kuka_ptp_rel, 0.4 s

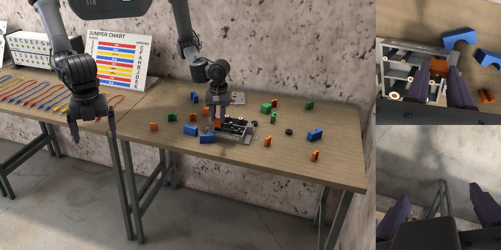R joints 31 -11 -12 81 -7 -114 22, 565 -81 259, 0 0 -100, 0 -100 0, 94. L joints -16 10 1 112 57 -102 93, 308 362 101, 0 0 -100, -54 -84 0, 28. Torso joints 710. Base. Camera 1351 55 775, -83 14 -55, 19 98 -3

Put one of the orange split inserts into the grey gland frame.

R: PTP_REL {A1 -0.04, A2 0.02, A3 0.00, A4 0.06, A5 -0.01, A6 -0.03, A7 -0.01}
L: PTP_REL {A1 0.03, A2 -1.93, A3 1.16, A4 -1.31, A5 0.15, A6 1.86, A7 -1.98}
L: GRIP(0.0)
